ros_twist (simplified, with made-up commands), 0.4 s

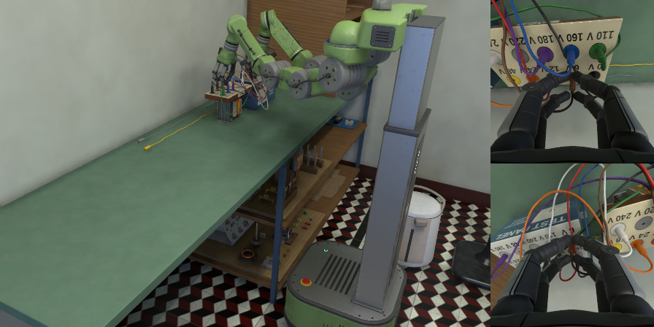R 640 -303 188, 28 -8 -96, 25 97 0, 0, tips 18 -7 147, 18 7 147, -18 8 147, -18 -10 147. L 691 -84 187, 30 -2 -96, 8 100 0, 1, tips 19 7 146, 18 -10 146, -18 -10 146, -18 10 146. Base. Camera -296 1588 742, 41 -80 -44, -88 -47 3

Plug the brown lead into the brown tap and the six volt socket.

right_twist: {linear: {x: 0.000, y: 0.000, z: 0.000}, angular: {x: 0.00, y: 0.00, z: 0.00}}
right_gripper: {position: 0.000}
right_thumb: {thumb_x: 0.000, thumb_y: 0.019, thumb_z: -0.007}
right_index: {index_x: 0.000, index_y: -0.025, index_z: -0.013}
right_middle: {middle_x: 0.000, middle_y: -0.025, middle_z: -0.012}
right_ring: {ring_x: 0.000, ring_y: 0.025, ring_z: -0.012}
left_twist: {linear: {x: 0.000, y: 0.000, z: 0.000}, angular: {x: 0.00, y: 0.00, z: 0.00}}
left_gripper: {position: 0.000}
left_thumb: {thumb_x: 0.000, thumb_y: -0.012, thumb_z: 0.000}
left_index: {index_x: 0.000, index_y: 0.013, index_z: 0.002}
left_middle: {middle_x: 0.000, middle_y: 0.013, middle_z: 0.001}
left_ring: {ring_x: 0.000, ring_y: -0.010, ring_z: 0.001}
cmd_vel: {linear: {x: 0.000, y: 0.000}, angular: {z: 0.000}}
